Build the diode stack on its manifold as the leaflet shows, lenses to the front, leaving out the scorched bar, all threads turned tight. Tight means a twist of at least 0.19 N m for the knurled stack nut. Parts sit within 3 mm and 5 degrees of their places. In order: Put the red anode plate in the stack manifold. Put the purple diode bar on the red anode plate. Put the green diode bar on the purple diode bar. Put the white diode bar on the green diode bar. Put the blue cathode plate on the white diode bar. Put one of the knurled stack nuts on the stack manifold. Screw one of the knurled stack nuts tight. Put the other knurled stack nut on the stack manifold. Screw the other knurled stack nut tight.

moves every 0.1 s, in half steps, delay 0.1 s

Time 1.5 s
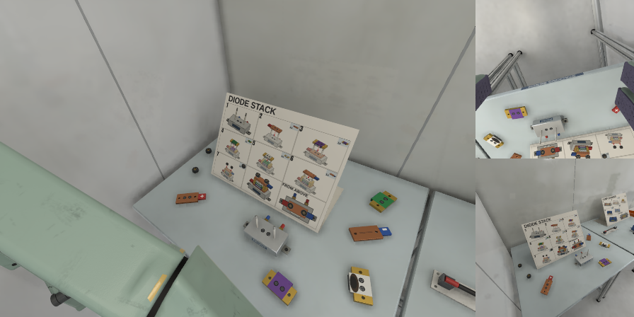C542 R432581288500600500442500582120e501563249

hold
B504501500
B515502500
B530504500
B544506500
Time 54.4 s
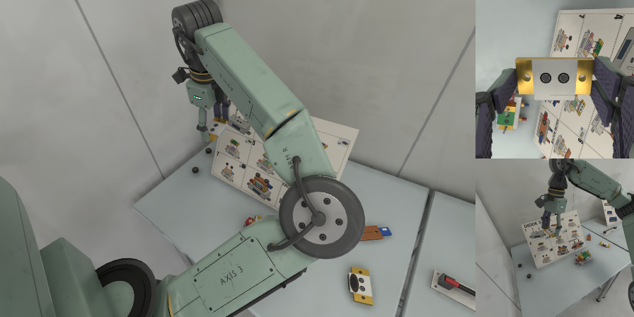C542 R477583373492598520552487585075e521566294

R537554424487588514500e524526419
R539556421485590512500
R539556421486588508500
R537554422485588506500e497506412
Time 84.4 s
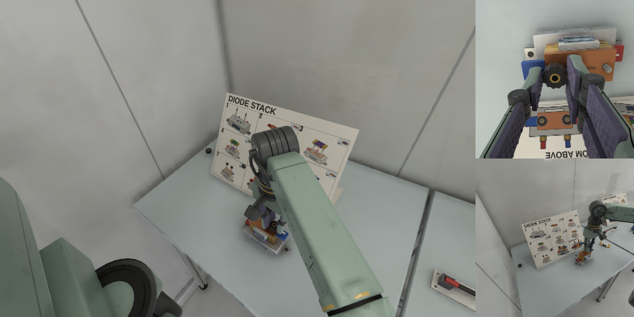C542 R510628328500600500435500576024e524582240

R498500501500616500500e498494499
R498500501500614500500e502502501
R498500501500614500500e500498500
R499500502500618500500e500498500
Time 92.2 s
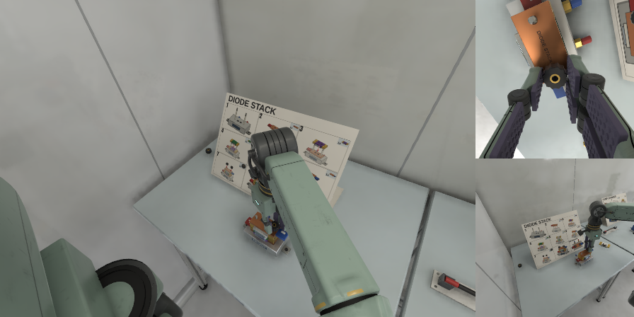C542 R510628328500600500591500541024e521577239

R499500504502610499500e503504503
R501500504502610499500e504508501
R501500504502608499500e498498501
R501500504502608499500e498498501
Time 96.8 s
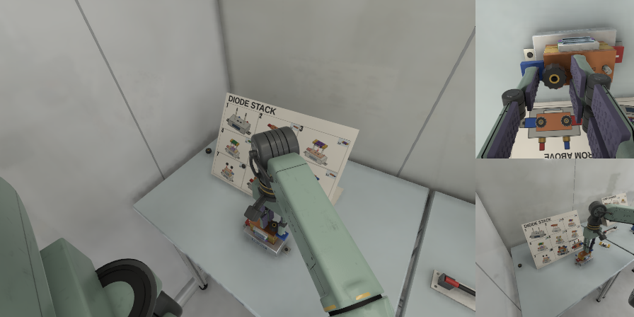C542 R510628328500600500420500560032e526587242

R501500502500466500500
R500500500
hold
R500500500500500500500
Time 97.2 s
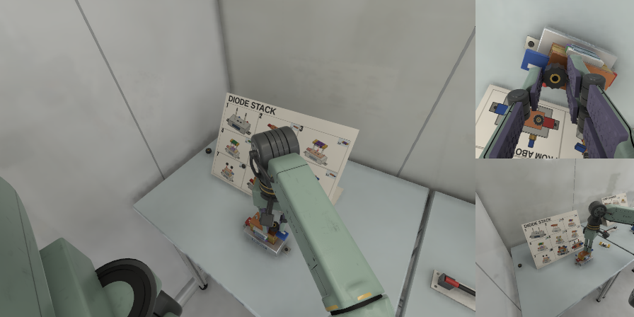C542 R510628328500600500405500531024e527589243

R500500500500500500492
hold
hold
R500500500500542500500
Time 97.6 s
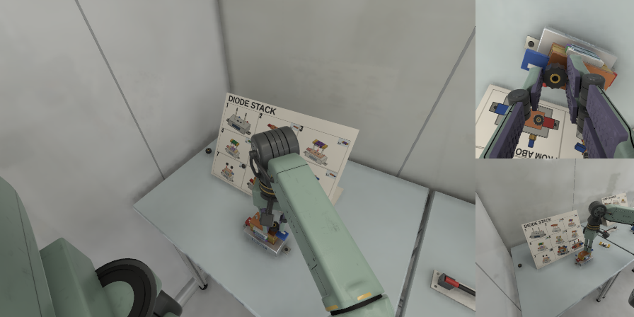C542 R510628328500600500405500531024e527589243

R500500500500586500500
R500500500500606500500e471442483
R500500500500608500500
R498500501500608500500e483468492
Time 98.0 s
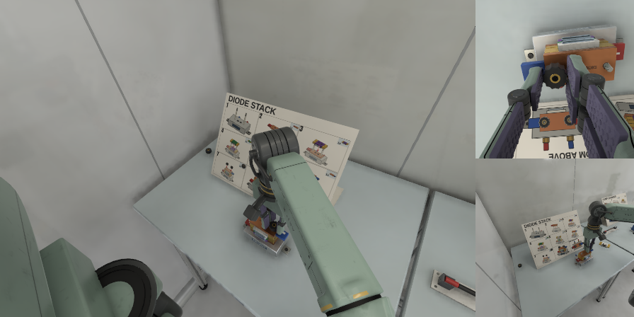C542 R510628328500600500436500577024e524582240

R498500501500610500500e493486496
R498500501500608500500e498496501
R499500502500608500500e498496501
R499500502500608500500e501500504
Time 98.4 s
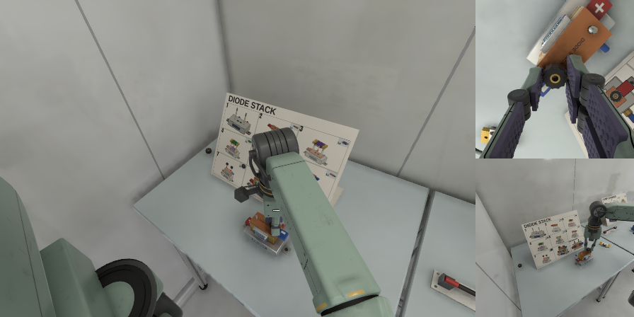C542 R510628328500600500509500600024e521578239

R499500502500608500500e503504503
R499500502500608500500e505506503
R499500502500610500500e499496502
R499500504500608500500e501498502
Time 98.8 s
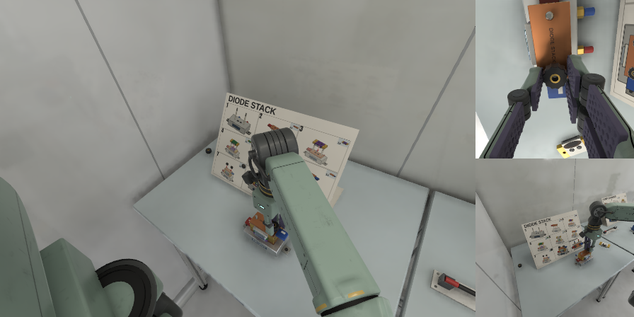C542 R510628328500600500577500564024e521578239

R499500504500608500500e505508505
R499500504500608500500e502500501
R501500504502608499500e502502501
R501500504502608499500e500498500
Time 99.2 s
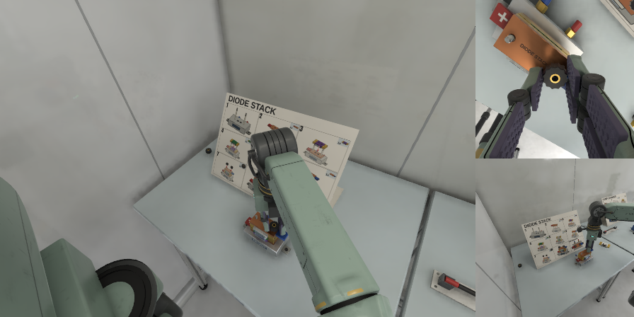C542 R510628328500600499600500492024e521578239

R501500504502606499500e500500500
R501500504502608499500e500502500
R501500504502608499500e501504502
R503500503502610499500e502506501
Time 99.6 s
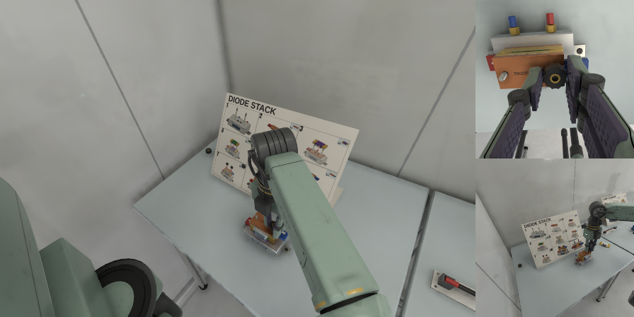C542 R509628328500600500566500425024e521577239

R503500503502606499500e502504501
R503500503502606499500e498496499
R503500503502610499500e500500500
R502500501500610500500e504508501
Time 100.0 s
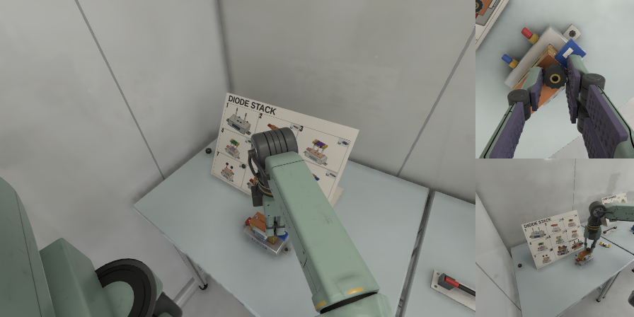C542 R509628328500600500495500400024e521577239

R502500501500608500500e500502500
R502500501500608500500
R502500501500602500510e491484496
R502500501499566498508e502502499
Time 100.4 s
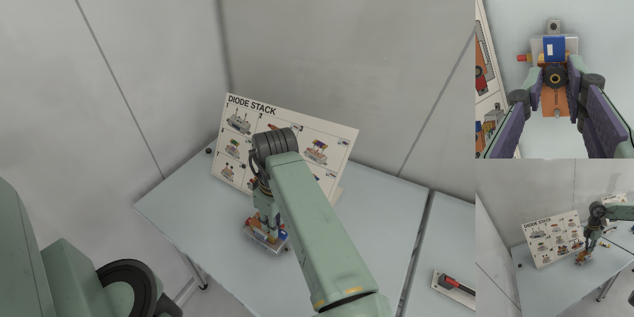C542 R510628328499600500427500432024e520576239

R502500499500528500500
hold
hold
hold
